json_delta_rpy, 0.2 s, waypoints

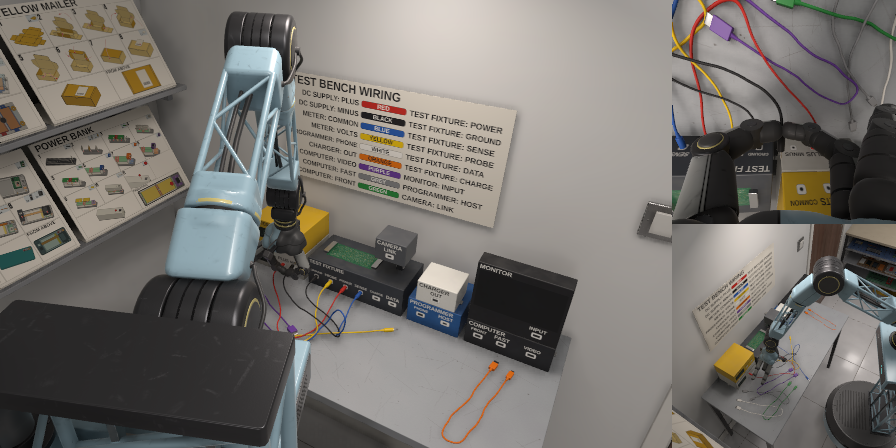R 749 68 94, 10 5 -99, 33 94 8, 0, tips 0 -14 158, 30 119 162, 0 7 160, -30 126 155. Base. Camera -403 -237 975, 85 12 -52, 15 -99 2

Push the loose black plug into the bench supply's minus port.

{"arm": {"position": {"x": 24.5, "y": 23.8, "z": -31.2}, "rotation": {"roll": 0.1, "pitch": -1.0, "yaw": 2.5}, "thumb": {"thumb_x": 0.0, "thumb_y": 5.6, "thumb_z": -3.1}, "index": {"index_x": 0.0, "index_y": 4.6, "index_z": -4.4}, "middle": {"middle_x": 0.0, "middle_y": -9.0, "middle_z": -5.2}, "ring": {"ring_x": 0.0, "ring_y": 0.1, "ring_z": -0.1}}}
